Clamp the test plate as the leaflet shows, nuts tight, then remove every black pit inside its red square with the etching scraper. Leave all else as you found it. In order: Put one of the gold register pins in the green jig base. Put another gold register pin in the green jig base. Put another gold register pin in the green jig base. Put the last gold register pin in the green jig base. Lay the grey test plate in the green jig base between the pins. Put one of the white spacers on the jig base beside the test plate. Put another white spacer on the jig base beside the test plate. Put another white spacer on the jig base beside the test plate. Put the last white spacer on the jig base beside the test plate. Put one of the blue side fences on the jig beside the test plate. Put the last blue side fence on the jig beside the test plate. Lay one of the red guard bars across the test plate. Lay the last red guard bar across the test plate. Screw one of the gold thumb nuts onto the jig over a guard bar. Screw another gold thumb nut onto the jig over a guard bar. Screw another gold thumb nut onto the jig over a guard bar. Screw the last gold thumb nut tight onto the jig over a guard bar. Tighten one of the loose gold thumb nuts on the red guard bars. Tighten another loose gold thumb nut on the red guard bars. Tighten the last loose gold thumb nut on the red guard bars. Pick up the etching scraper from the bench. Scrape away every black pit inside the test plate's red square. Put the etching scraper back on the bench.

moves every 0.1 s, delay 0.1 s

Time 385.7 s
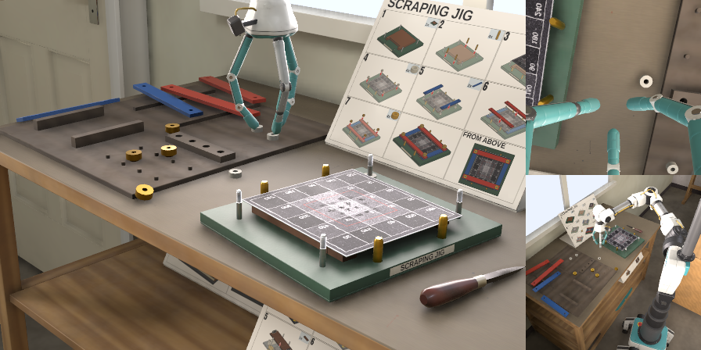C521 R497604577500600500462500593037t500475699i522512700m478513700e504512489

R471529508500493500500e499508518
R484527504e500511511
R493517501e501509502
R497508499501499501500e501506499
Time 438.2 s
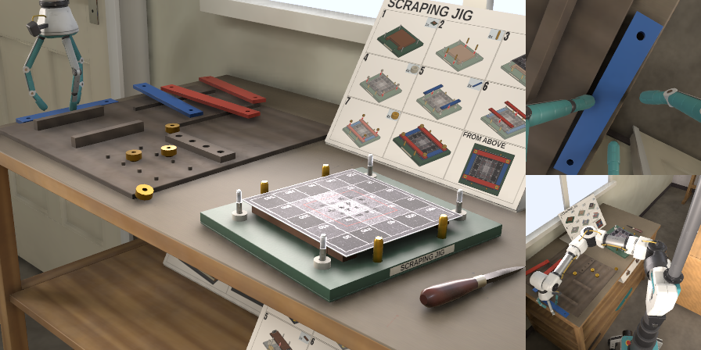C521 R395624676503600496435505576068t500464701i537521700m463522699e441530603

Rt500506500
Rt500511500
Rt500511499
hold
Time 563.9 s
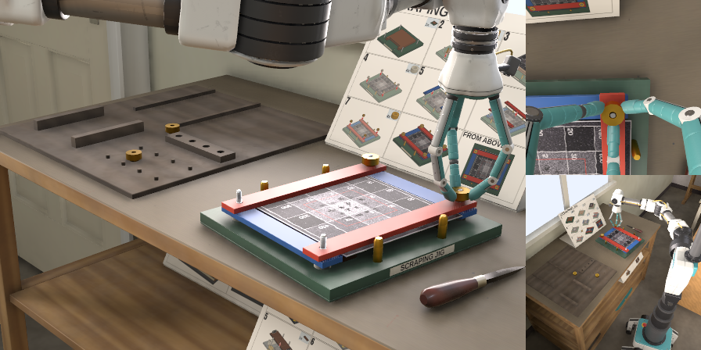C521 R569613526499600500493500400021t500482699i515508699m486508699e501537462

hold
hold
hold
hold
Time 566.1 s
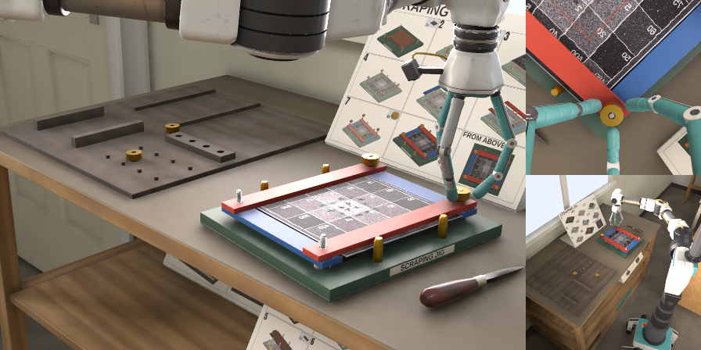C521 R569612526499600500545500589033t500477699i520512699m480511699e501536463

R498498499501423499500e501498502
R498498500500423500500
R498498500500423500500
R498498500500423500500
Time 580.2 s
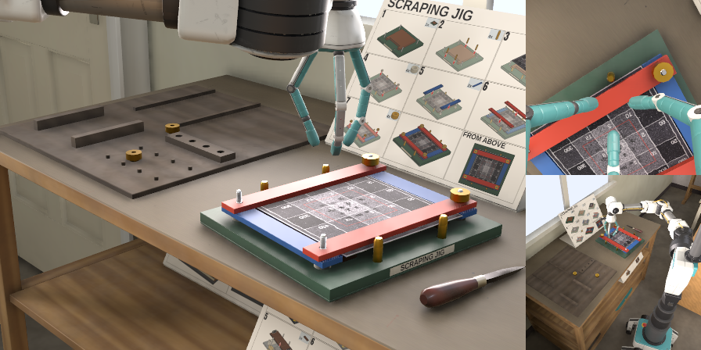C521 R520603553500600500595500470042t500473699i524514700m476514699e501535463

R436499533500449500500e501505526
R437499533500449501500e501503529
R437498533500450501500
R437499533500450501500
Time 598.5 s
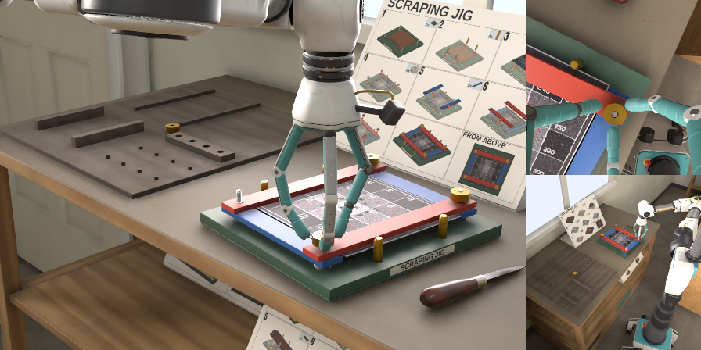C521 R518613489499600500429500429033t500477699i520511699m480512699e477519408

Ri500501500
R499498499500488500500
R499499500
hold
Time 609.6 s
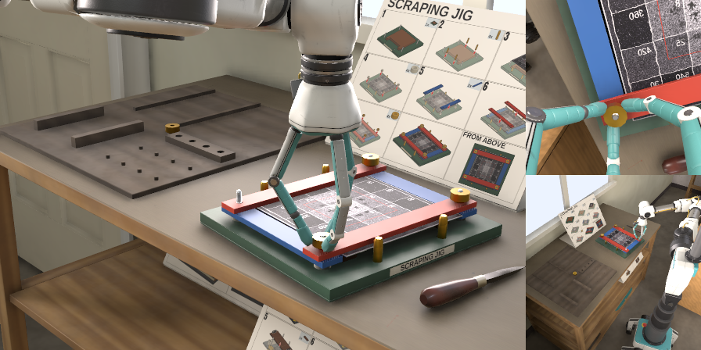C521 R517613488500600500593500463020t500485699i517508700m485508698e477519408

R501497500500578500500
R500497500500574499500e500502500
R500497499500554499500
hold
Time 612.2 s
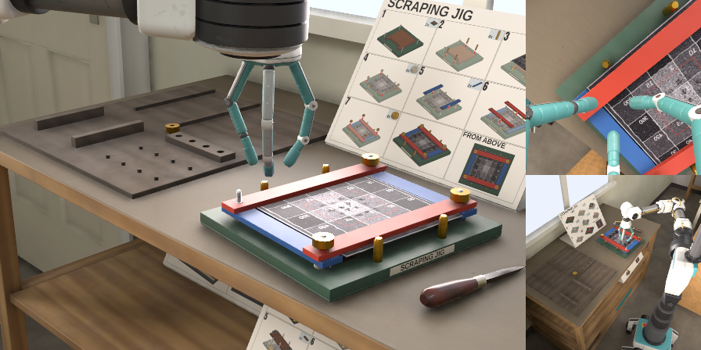C521 R499603533500600499588500453043t500472699i525514699m476514699e498531444

R471498566501463500500
R470498565500463499500
R470499565500463499500
R470499566501463499500
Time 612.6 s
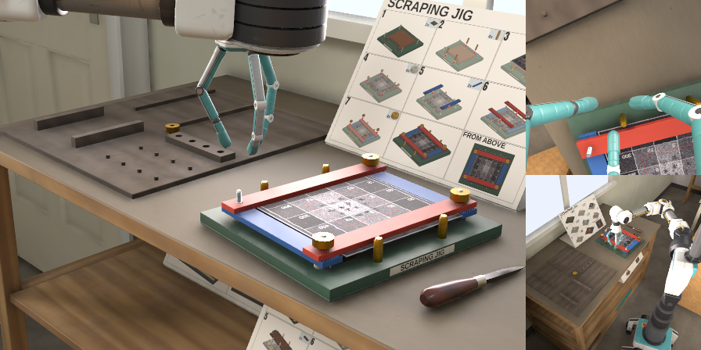C521 R490602554500600499600500493043t500472699i525514699m476514699e502535467

R470498566501463500500
R470498565501463500500
R471498565500463500500e490503566
R471499565500463500500e486501566
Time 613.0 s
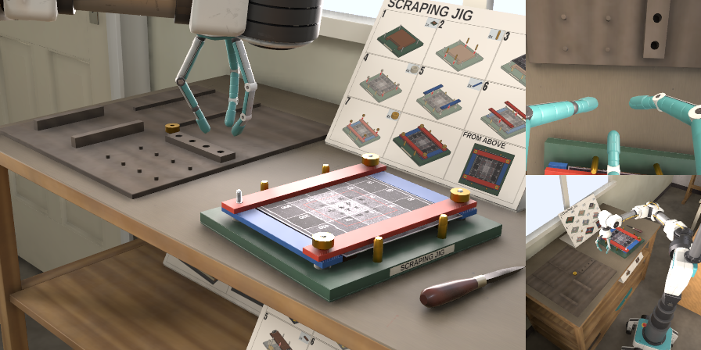C521 R481602575500600500594500535043t500472699i525514699m476514699e500537489

R471499566500463500500e482500565
R470499566501463500500e478500564
R470499566501463499500
R470499565501463499500
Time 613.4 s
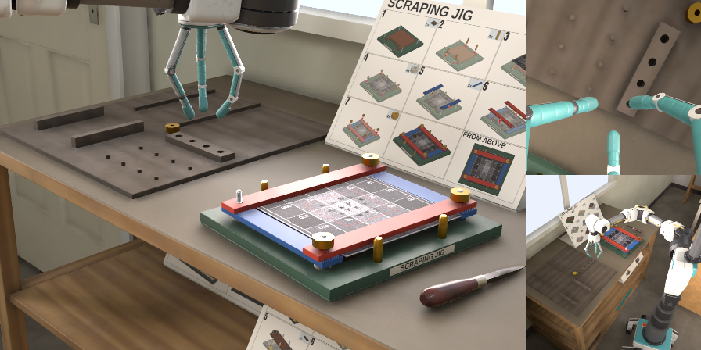C521 R472603597500600499572501569043t500472699i525514699m476514699e493537511

R470499565501462499500
R470500565501462500500
R471502564501463500500
R474509558501465500500
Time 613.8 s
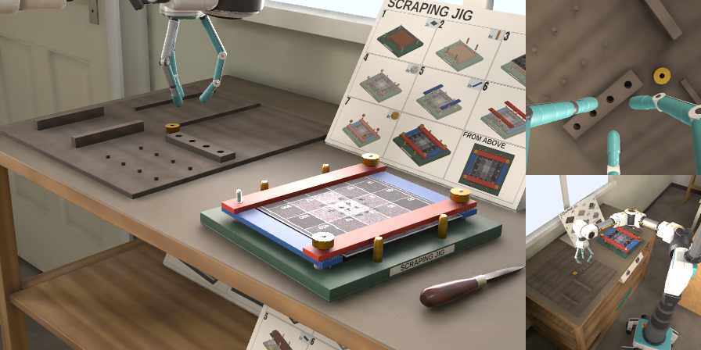C521 R463603618500600499537501593043t500472699i525514699m476514699e481536532

R477517549501469499500
R484523532501476499500
R491524517501484499500e484508515
R497517506
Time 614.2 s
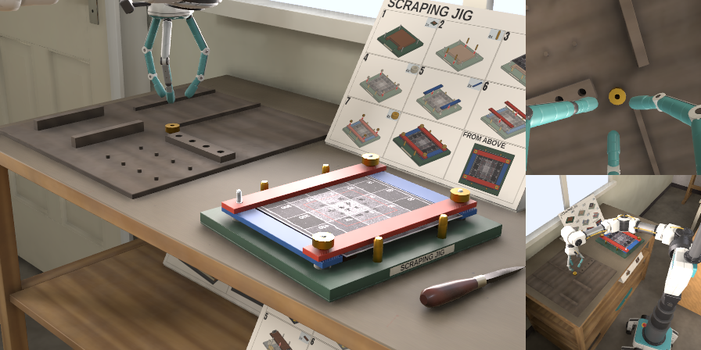C521 R456609633500600499505501600043t500472699i525514699m476514699e470538543

hold
R499501500501499500500
hold
hold
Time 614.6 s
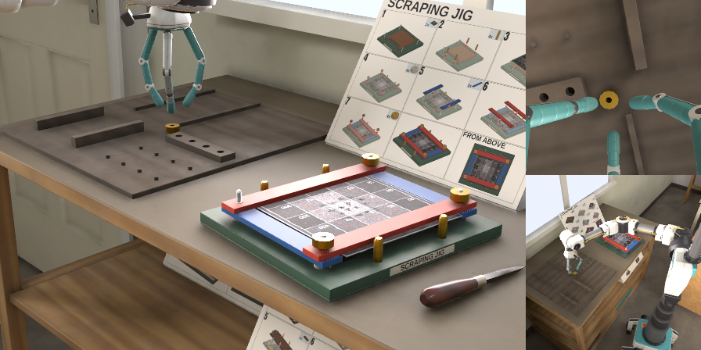C521 R456612634500600500500500600043t500472699i525514699m476514699e470539543

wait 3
R499499499
hold
hold
R498507496
R497514493
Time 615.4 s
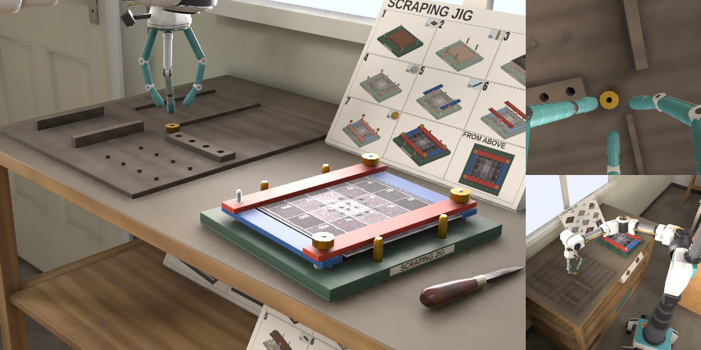C521 R456612634500600500500500600043t500472699i525514699m476514699e470539543

R497522492
R497523494
R498522497
R499517499
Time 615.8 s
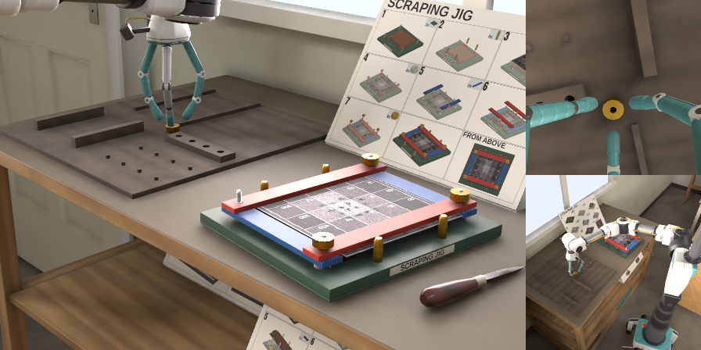C521 R456620632500600500500500600043t500472699i525514699m476514699e471543541

R499510499
hold
hold
R498499500
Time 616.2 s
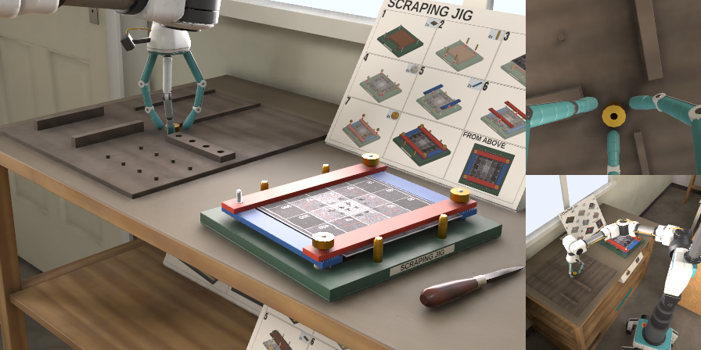C521 R456623632500600500500500600043t500472699i525514699m476514699e471545541

hold
hold
Rt500504500i496498500m503498500
hold
Rt500504500i496498500m503498500
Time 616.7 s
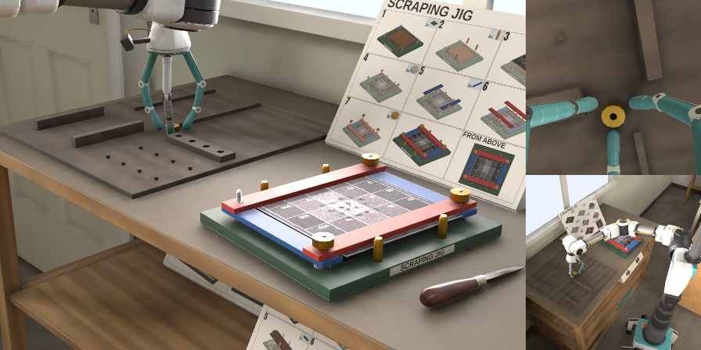C521 R456623632500600500500500600039t500474699i523513699m478513699e471545541

Rt500504500i496498500m503498500
Ri496498500m503498500
Rt500504500i496498500m503498500
Rt500504500i496498500m503498500
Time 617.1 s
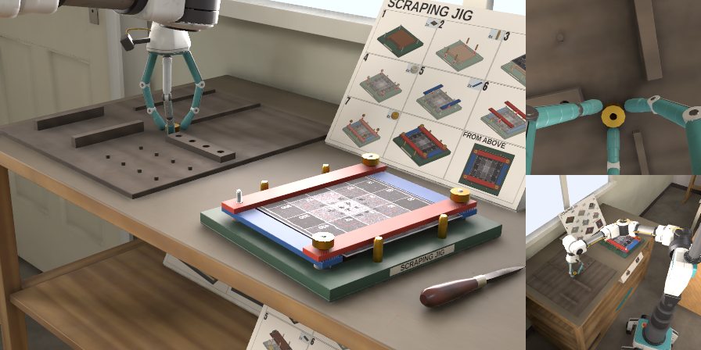C521 R456623632500600500500500600029t500479699i518510699m482511699e471545541

R499496499i496498500m503498500
R499485499t500499500i496497500m504498500
R499470498500497500500t500503499i496497498m504498499
R502456490500484500500t500510497i488493495m512493496e512477492
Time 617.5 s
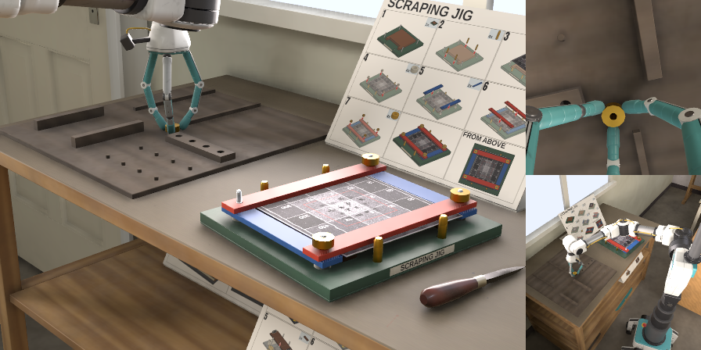C521 R456621632500600500500500600024t500480699i515509700m483509700e471543541

R506450478500469500500t500517494i480489491m519489492e521474484
R512455462500457500500t500518494i478488491m521488491e532477469
R515466449499452500500t500516495i479487491m521488491e537484458
R518478441499450500500e539490450
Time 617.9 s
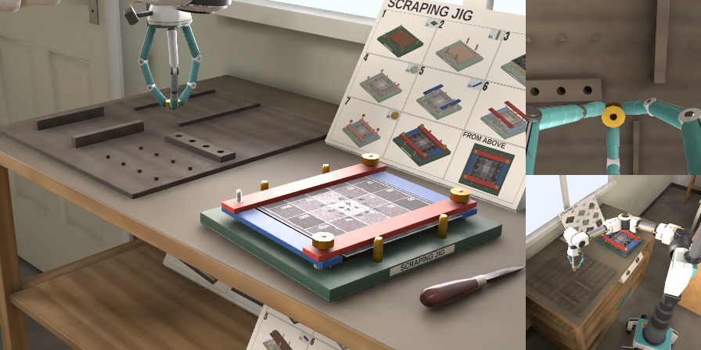C521 R458606625500600501468500595021t500484698i514509699m484509699e480536532

R519486437499450500500i479486491e537494446
R519492436499450500500e534497443
R519495435499450501500e531498440
R519498435499450500500e527498440
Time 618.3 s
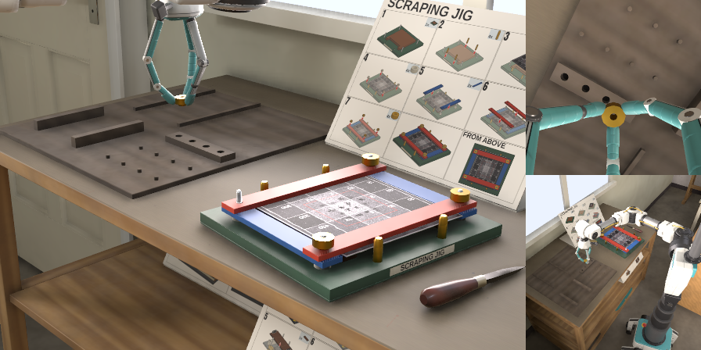C521 R465602605501600501422500563021t500483698i514509699m485508699e492534514

R520498436499450500500
R519499436499450500500
R519498436499450500500
R519499435499450500500
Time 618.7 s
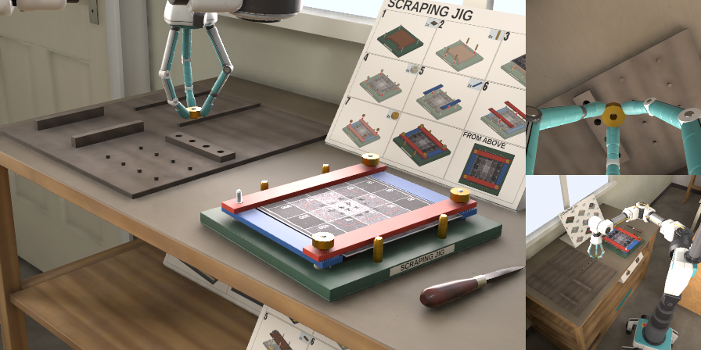C521 R472602584500600501401500512021t500483698i514509699m485508699e500533494

R519499435499450500500
R520499435499450500500
R520498435499450500500
R520498435499450500500
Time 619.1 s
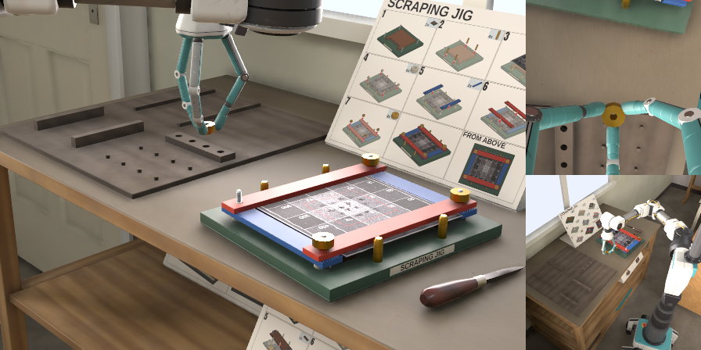C521 R478602563500600501409500458021t500483698i514509699m485508699e502533472

R519498436499450500500
R519499436499450500500
R519499437499451500500
R518501440500453500500i479486491m521490491
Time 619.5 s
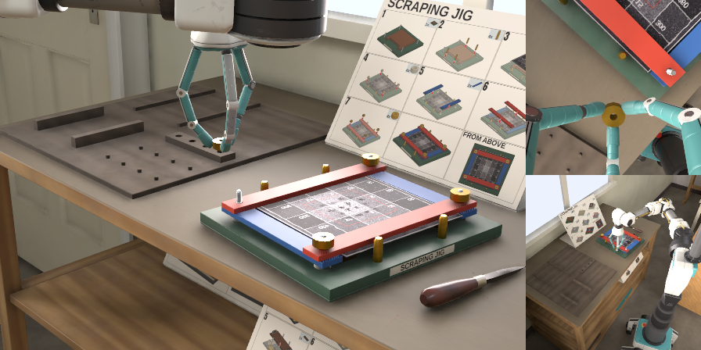C521 R485602543500600500445500416021t500483698i514509699m485508699e499531449

R515504447500458500500
R510511462499468500500
R505515478499479500500
R502513491499489499500
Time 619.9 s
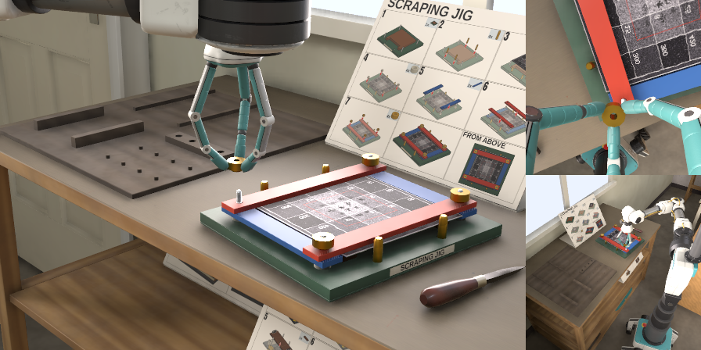C521 R490604526500600500486500401021t500483698i515508699m486509698e494529435

hold
Rm519488492
hold
R499499500500500500500
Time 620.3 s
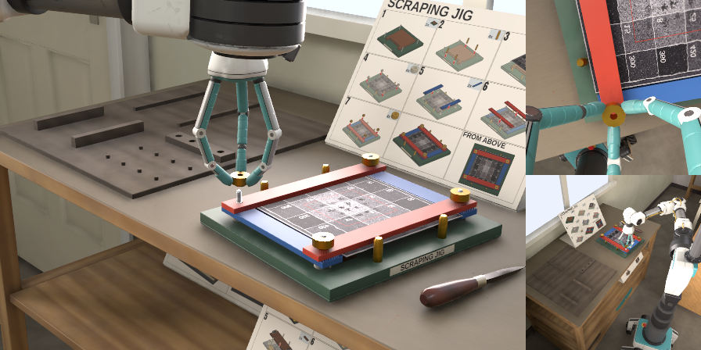C521 R491607525500600499493499400021t500483698i515508699m485508698e494529434

Ri477487490m520489492
hold
R498500500
R497502500
R497504500
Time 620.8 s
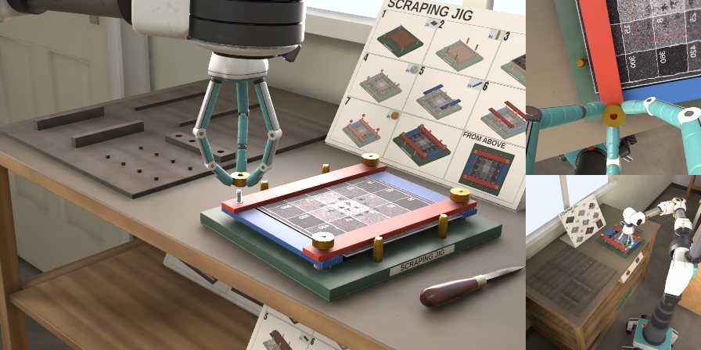C521 R491607525500600499493499400021t500483698i515508699m485508698e494529434

R497504500
R498504500
R498504500
hold
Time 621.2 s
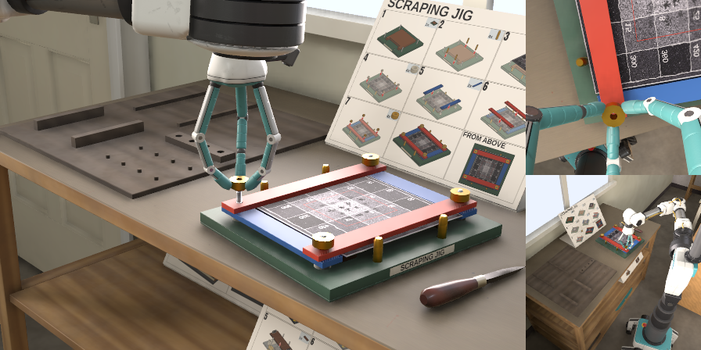C521 R491609525500600499493499400021t500483698i515508699m485508698e494529434

hold
hold
R499499500
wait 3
R498502500
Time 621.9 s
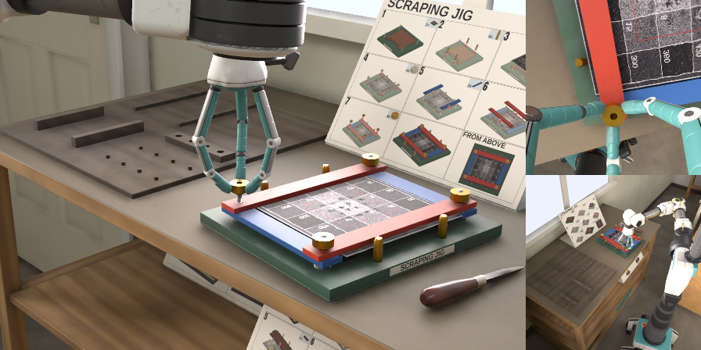C521 R491610525500600499493499400021t500483698i515508699m485508698e494529434

R498505500
R498507500
R499507500
R499505500
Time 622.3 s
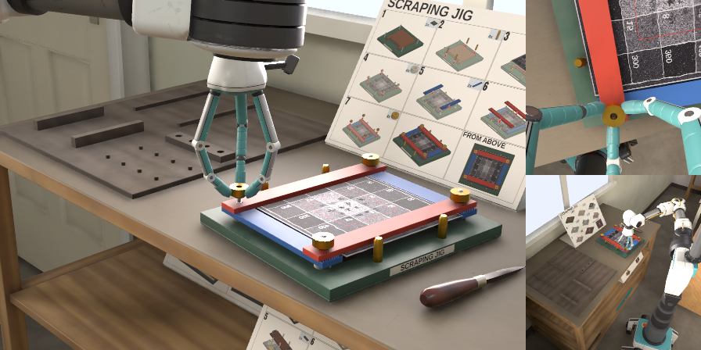C521 R491612525500600499493499400021t500483698i515508699m485508698e494530435

hold
R499500500501500500500
hold
hold
